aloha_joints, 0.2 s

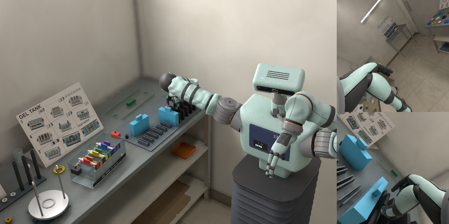R joints 100 96 118 107 -25 -80 -91, -118 -695 973, 1 -17 -99, 4 -98 17, 28, tips 12 11 105, 12 67 105, 6 36 62. L joints 135 73 -81 96 138 -112 90, 454 187 1352, 0 0 -100, -100 0 0, 81, tips 13 10 103, 18 -89 104, 3 -90 105. Torso joints 264. Base. Camera 1420 576 2203, -64 -55 -54, -62 78 -4
[2.363, 1.279, -1.409, 1.677, 2.406, -1.959, 1.567, 1.00, 0.013, 0.010, 0.103, 0.018, -0.089, 0.104, 0.003, -0.090, 0.105, 1.747, 1.677, 2.068, 1.866, -0.445, -1.399, -1.586, 0.34, 0.012, 0.011, 0.105, 0.012, 0.067, 0.105, 0.006, 0.036, 0.062, 0.264, 0.000, 0.000, 0.000]

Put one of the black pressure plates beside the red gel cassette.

[2.363, 1.279, -1.409, 1.676, 2.405, -1.959, 1.566, 1.00, 0.013, 0.010, 0.103, 0.018, -0.089, 0.104, 0.003, -0.090, 0.105, 1.749, 1.693, 2.095, 1.861, -0.440, -1.378, -1.623, 0.27, 0.012, 0.016, 0.105, 0.012, 0.062, 0.105, 0.006, 0.036, 0.062, 0.264, 0.000, 0.000, 0.000]
